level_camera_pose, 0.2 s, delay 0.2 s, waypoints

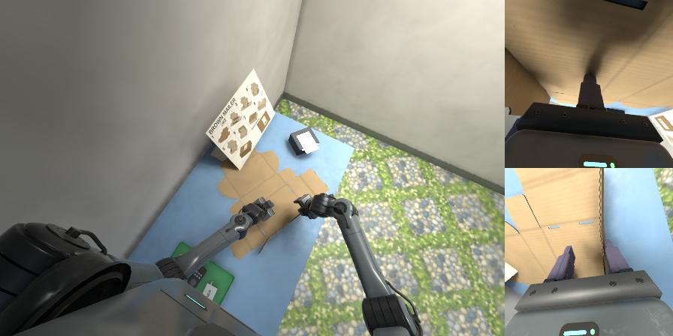R 227 898 156, -11 98 16, 57 19 -80, 56. L 93 953 173, 45 83 32, -57 0 82, 0. Base. Camera 1773, 0 93 36, 100 0 0
R557724289489598516557519420056 L523738293545583532443500582000 B500500500

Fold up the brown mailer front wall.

R555728280499600502558502419000 L522736293543585531443500582000
